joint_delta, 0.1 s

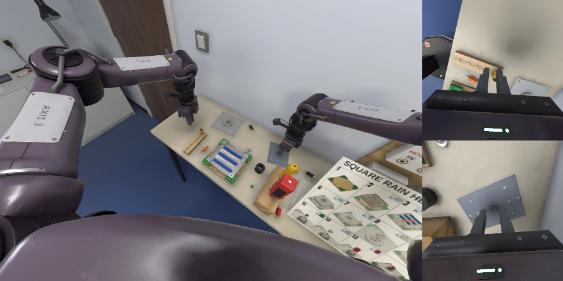R joints 97 38 -123 79 -62 10 -109, 547 -273 40, 0 0 -100, 87 -49 0, 26. L joints 101 25 -116 69 -73 17 35, 593 190 121, 0 0 -100, 99 -17 0, 14. Torso joints 784. Base. Camera 130 11 635, 57 9 -81, 16 -99 0

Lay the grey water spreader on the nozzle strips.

R485494499487510498501500 L500500500499500500500500 B500500500
